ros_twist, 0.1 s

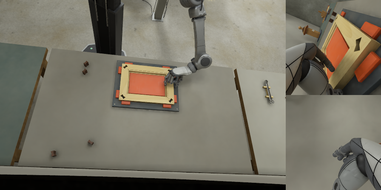R 608 -10 558, 44 88 17, 89 -45 2, 104, tips 9 -10 133, 25 112 135, 7 113 135, -11 113 131. L 210 693 33, 52 8 -85, -46 86 -20, 27, tips 14 -21 134, 16 -82 135, 7 -46 74, -11 -44 66. Base. Camera 772 671 955, -40 -9 -91, -49 86 14

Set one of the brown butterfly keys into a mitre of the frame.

right_twist: {linear: {x: 0.000, y: 0.000, z: 0.000}, angular: {x: 0.00, y: 0.00, z: 0.00}}
right_gripper: {position: 0.104}
right_thumb: {thumb_x: 0.000, thumb_y: 0.000, thumb_z: 0.000}
right_index: {index_x: 0.000, index_y: 0.000, index_z: 0.000}
right_middle: {middle_x: 0.000, middle_y: 0.000, middle_z: 0.000}
right_ring: {ring_x: 0.000, ring_y: 0.000, ring_z: 0.000}
left_twist: {linear: {x: 0.000, y: 0.000, z: 0.000}, angular: {x: 0.00, y: 0.00, z: 0.00}}
left_gripper: {position: 0.032}
left_thumb: {thumb_x: 0.000, thumb_y: 0.000, thumb_z: 0.000}
left_index: {index_x: -0.003, index_y: 0.016, index_z: 0.001}
left_middle: {middle_x: -0.010, middle_y: -0.004, middle_z: 0.019}
left_ring: {ring_x: 0.000, ring_y: 0.000, ring_z: 0.000}
cmd_vel: {linear: {x: 0.000, y: 0.000}, angular: {z: 0.00}}
